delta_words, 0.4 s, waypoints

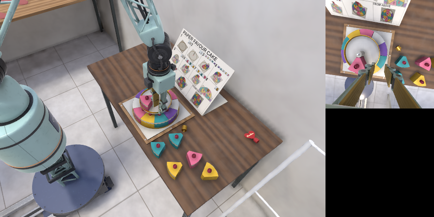R -17 802 610, -1 100 1, 56 1 -83, 38. Base. Camera 971, 0 80 60, 100 0 0

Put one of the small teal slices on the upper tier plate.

R right 87 down 69 near 102 tipnear 1 tipright 1 B500500500
